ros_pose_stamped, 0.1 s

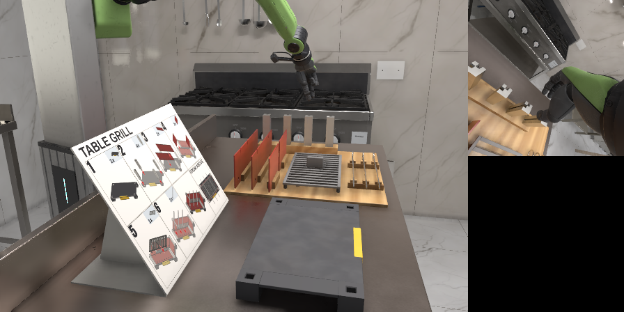R 437 -585 1087, 9 -26 -96, 94 35 -1, 39, tips 15 20 124, 24 74 125, 6 74 125, -10 41 66. Base. Camera -875 -1200 1318, 78 56 -30, 58 -82 -2
pose: {position: {x: 0.4372, y: -0.5848, z: 1.0867}, orientation: {x: 0.565, y: 0.814, z: -0.082, w: 0.111}}
gripper: {position: 0.0388}
thumb: {thumb_x: 0.0149, thumb_y: 0.0197, thumb_z: 0.1242}
index: {index_x: 0.0236, index_y: 0.0736, index_z: 0.1252}
middle: {middle_x: 0.0058, middle_y: 0.0735, middle_z: 0.1253}
ring: {ring_x: -0.0096, ring_y: 0.0406, ring_z: 0.0662}
base: {forward: 0.0000, left: 0.0000, turn_left: 0.000}

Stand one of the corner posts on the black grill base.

pose: {position: {x: 0.4372, y: -0.5852, z: 1.0845}, orientation: {x: 0.565, y: 0.814, z: -0.082, w: 0.111}}
gripper: {position: 0.0392}
thumb: {thumb_x: 0.0151, thumb_y: 0.0200, thumb_z: 0.1244}
index: {index_x: 0.0237, index_y: 0.0734, index_z: 0.1253}
middle: {middle_x: 0.0058, middle_y: 0.0732, middle_z: 0.1249}
ring: {ring_x: -0.0101, ring_y: 0.0406, ring_z: 0.0663}
